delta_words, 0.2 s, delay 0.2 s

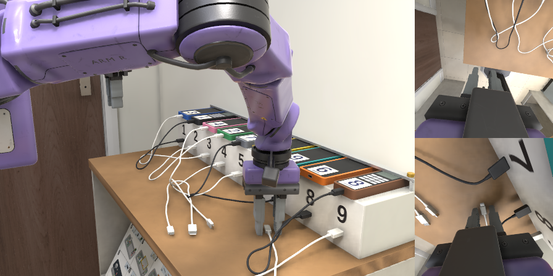R 112 373 710, 0 100 0, 100 0 3, 24. L -243 215 1098, 0 100 0, 47 0 -88, 26. Base. Camera 387, 0 27 96, 100 0 0

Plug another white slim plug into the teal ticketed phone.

R down 1 close 24 L right 0 tipaway 0 B500500500
